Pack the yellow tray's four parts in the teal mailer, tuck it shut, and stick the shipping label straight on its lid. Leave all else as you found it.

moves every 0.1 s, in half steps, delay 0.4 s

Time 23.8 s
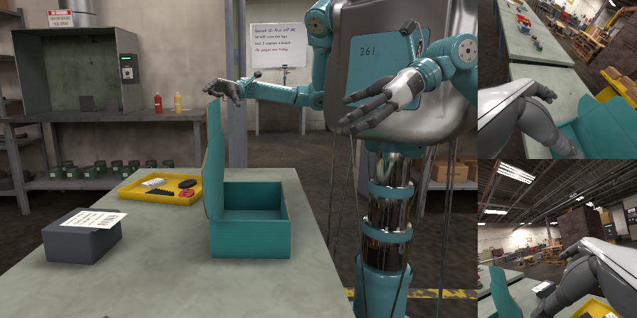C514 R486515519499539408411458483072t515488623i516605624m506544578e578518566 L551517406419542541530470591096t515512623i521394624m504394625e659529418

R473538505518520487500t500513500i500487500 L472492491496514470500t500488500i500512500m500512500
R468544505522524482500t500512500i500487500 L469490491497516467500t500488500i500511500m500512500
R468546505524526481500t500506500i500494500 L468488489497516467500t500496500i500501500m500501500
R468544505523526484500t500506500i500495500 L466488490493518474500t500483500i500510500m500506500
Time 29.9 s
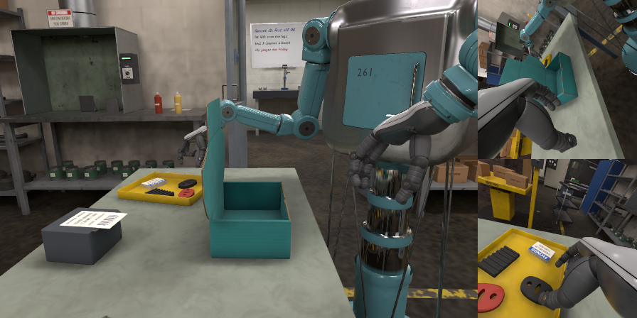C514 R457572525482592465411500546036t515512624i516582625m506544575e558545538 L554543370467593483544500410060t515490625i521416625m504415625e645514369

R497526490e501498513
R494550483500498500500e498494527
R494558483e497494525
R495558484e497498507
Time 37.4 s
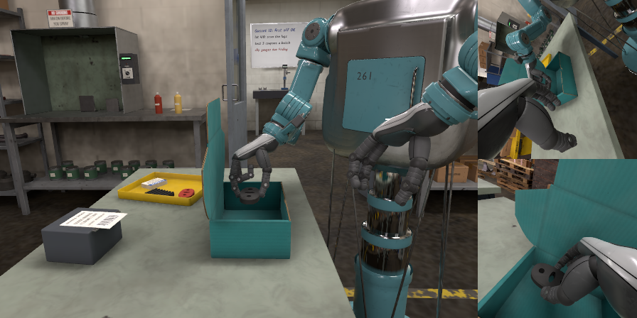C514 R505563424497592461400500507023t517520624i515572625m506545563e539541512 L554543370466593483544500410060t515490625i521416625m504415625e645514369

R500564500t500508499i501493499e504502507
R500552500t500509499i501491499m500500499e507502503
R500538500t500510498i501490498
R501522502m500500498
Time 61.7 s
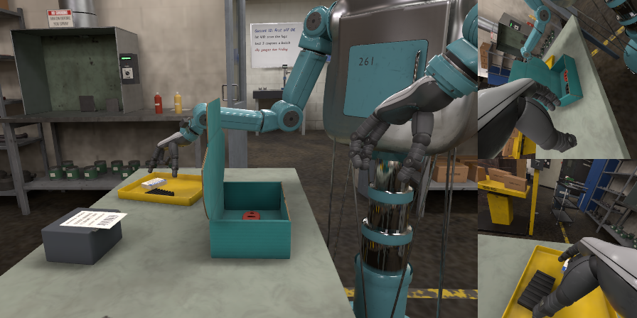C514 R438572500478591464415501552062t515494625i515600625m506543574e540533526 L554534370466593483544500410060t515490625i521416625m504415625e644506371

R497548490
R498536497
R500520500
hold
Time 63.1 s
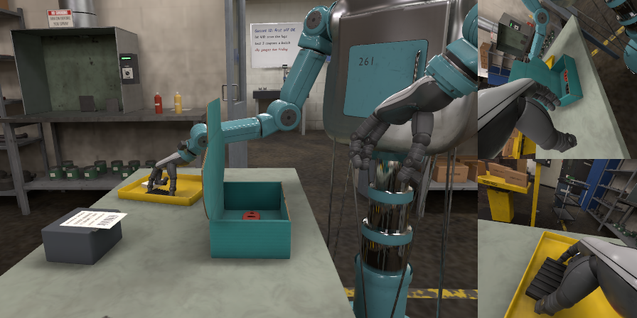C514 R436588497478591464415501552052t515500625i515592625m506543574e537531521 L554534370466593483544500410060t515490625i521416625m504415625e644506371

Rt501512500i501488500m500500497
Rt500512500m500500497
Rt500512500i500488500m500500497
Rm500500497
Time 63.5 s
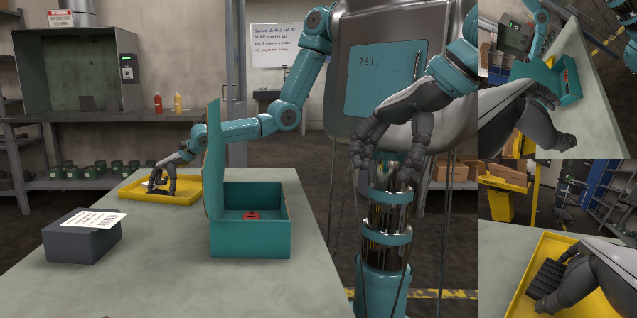C514 R436588497478591464415501552050t515502625i515590626m507544570e537531521 L554534370466593483544500410060t515490625i521416625m504415625e644506371

Rm500500497
hold
Rt501512501m500500497
R500496500
R503472501
R507446500m500501498
R529430501500498500500e528510527
R552426501500494500500e541514548
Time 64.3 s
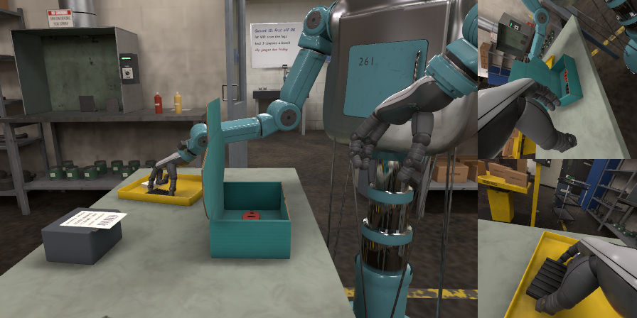C514 R436588497478591464415501552049t515502625i515590626m507544565e537531521 L554534370466593483544500410060t515490625i521416625m504415625e644506371

R575444501500490500500e557516559
R593468500498488501500e570514558
R601480497498486501500e573506568
R603484496498486501500e575500567
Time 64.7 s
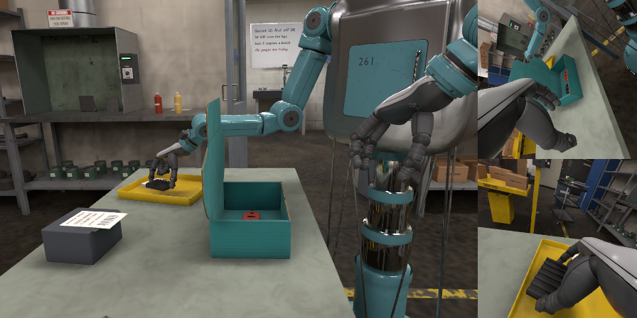C514 R440576497478591464414500551050t515502625i515590626m507545563e543534527 L554534370466593483544500410060t515490625i521416625m504415625e644506371

R604486498496486505500e577490570
R604486498493486509500e583482572
R606486497494484513500e587472574
R606486494491484517500e589464570
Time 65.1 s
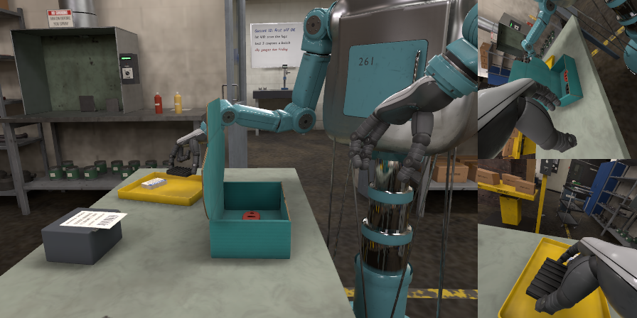C514 R458569497480590462411499545050t515502625i515590626m507545563e555535537 L554534370466593483544500410060t515490625i521416625m504415625e644506371

R603486489491484520500e584454566
R600488480489484521500e572452557
R588490456491484517500e547468532
R571492432496486509500e516492504
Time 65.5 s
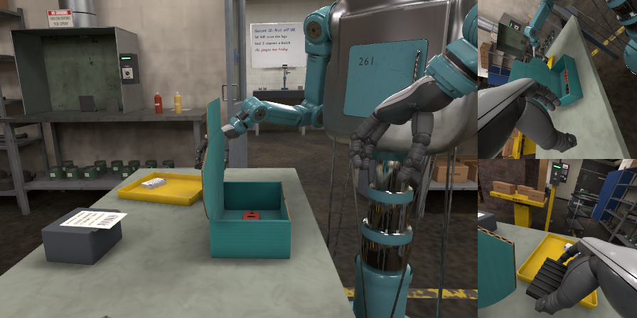C514 R480565496478588457407494535050t515502625i515590626m507545563e573532552 L554534370466593483544500410060t515490625i521416625m504415625e644506371

R541494412503488501500e477520477
R516498402507490491500e448542449
R501502397510492485500e420550434
R495502395511492479500e411548418
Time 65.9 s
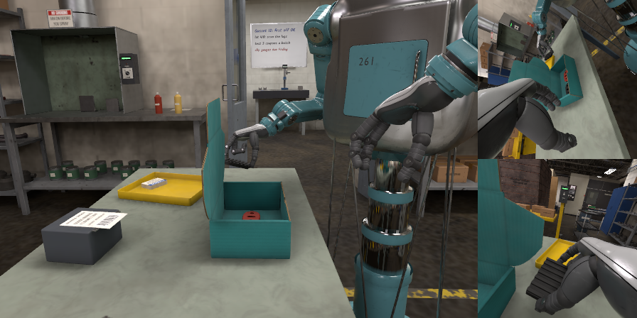C514 R503562488472581448405482524050t515502625i515590626m507545563e588523562 L554534370466593483544500410060t515490625i521416625m504415625e644506371

R493500395511492479500e407538411
R494500394510492482500e407526407
R494500394508492486500e404510413
R494500396505494490500e413500414
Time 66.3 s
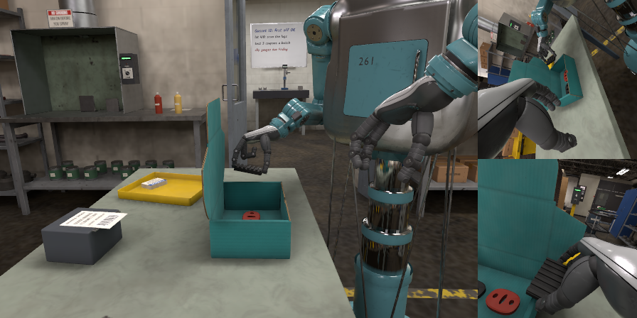C514 R507562467480585451402487517050t515502625i515590626m507545563e574533548 L554534370466593483544500410060t515490625i521416625m504415625e644506371

R494500401503494493500e424492420
R495500407502494496500e428484427
R495500426501494497500e441480444
R497500448e458482462
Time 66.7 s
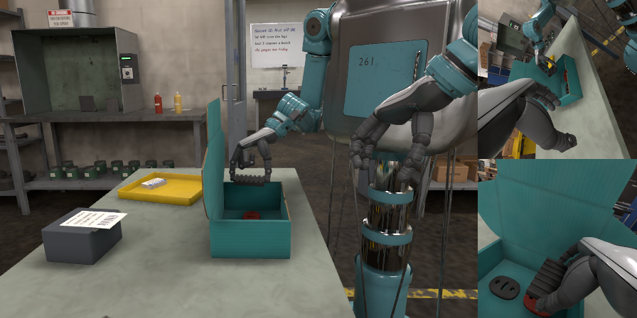C514 R506562444493590456401498511050t515502625i515590626m507545563e554536528 L554534370466593483544500410060t515490625i521416625m504415625e644505371

R499500475e478490483
hold
hold
hold
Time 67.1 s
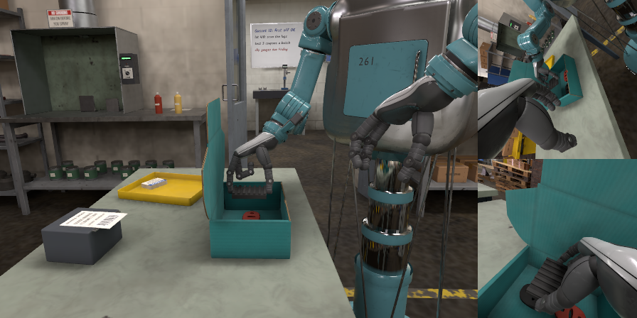C514 R505563426497591458400500507050t515502625i515590626m507545563e542533515 L554534369466593483544500410060t515490625i521416625m504415625e644505371

R500520500
R501542502
R503558501
R503566501
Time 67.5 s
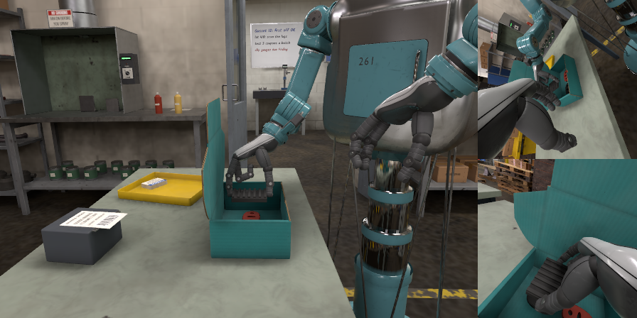C514 R505563424498590457400501507050t515502625i515590626m507545563e541532515 L554534370466593483544500410060t515490625i521416625m504415625e644505371

R501560502
R501550502
R501538502500498500500e500500500
R501528502e496500500
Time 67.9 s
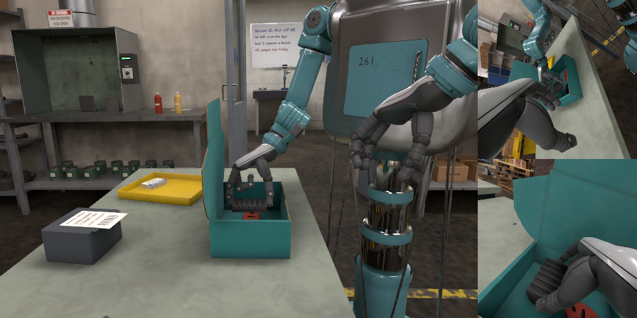C514 R505572424498590457400501507050t515502625i515590626m507545563e544533515 L554534370466593483544500410060t515490625i521416625m504415625e644505371

R500514500
hold
hold
hold
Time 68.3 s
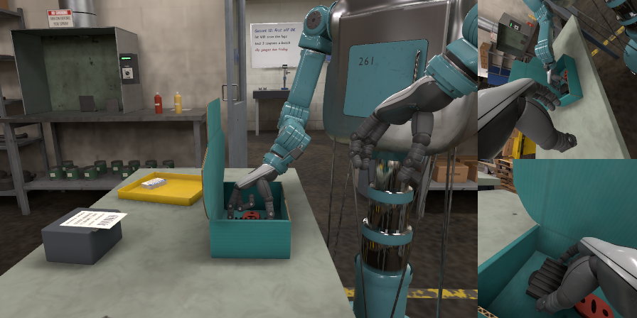C514 R505583424498590457400501506050t515502625i515590626m507545563e544534516 L554534370466593483544500410060t515490625i521416625m504415625e644506371

R500500500
Rt500509500i501491500
Rt500503500i500497500
Rt500499500i500501500
Rt500499500i500501500
Rt500499500i500502500
Rt500498500i500502500
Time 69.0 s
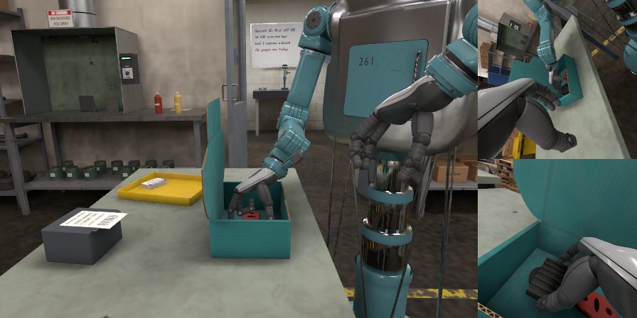C514 R505584424498590457400501506050t515502625i515590626m507545563e544534515 L554534370466593483544500410060t515490625i521416625m504415625e644506371

Rt500496500i500503500
hold
Rt500499500i500504500m500499504
Rm500499506
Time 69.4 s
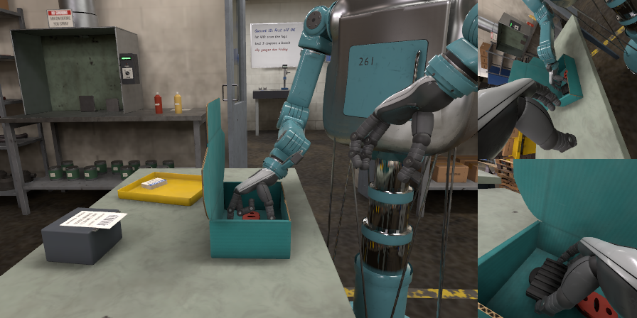C514 R505584424498590457400501506054t515500625i515593625m507545563e544534515 L554534370466593483544500410060t515490625i521416625m504415625e644506371

Rt500499500m500500507
Ri500501500m500500506
Rm500500505
Rm500500504
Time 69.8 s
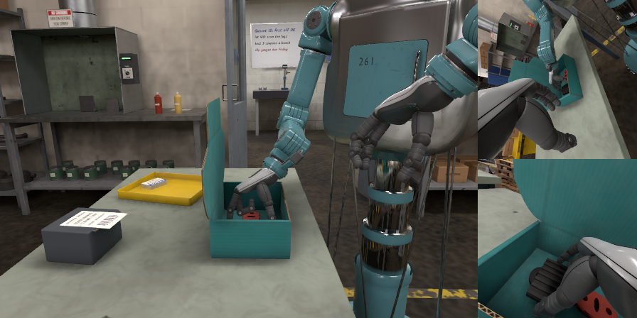C514 R505584424498590457400501506059t515496625i515597625m507544565e544534515 L554534370466593483544500410060t515490625i521416625m504415625e644506371

R500496500
R500472500
R498446501
R499422505
